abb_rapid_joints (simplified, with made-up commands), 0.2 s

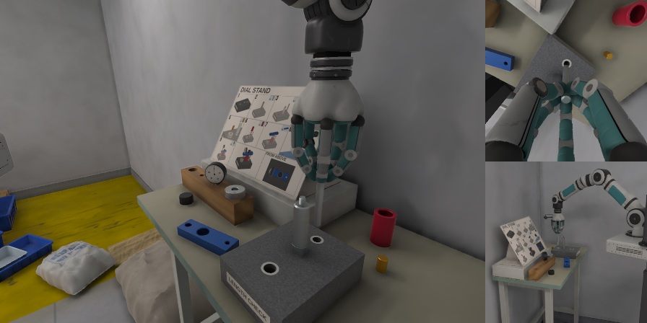R joints 2 43 76 1 61 85, 705 -23 188, 0 1 -100, 5 -100 -1, 7, tips 0 -12 146, 11 -3 146, 7 9 147, -7 9 146, -11 -4 147. Torso joints 719. Camera 470 -358 342, 26 91 -32, 96 -29 -2
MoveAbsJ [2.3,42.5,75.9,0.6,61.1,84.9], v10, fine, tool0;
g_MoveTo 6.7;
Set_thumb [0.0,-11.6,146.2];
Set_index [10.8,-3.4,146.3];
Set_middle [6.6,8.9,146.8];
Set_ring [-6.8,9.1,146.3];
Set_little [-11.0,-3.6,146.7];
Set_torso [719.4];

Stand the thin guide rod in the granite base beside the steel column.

MoveAbsJ [2.4,43.5,76.4,0.5,59.6,84.8], v80, fine, tool0;
g_MoveTo 0.0;
Set_thumb [0.0,3.7,136.7];
Set_index [-10.4,3.3,131.1];
Set_middle [-7.8,-10.2,130.5];
Set_ring [5.2,-9.8,130.5];
Set_little [12.2,3.4,130.5];
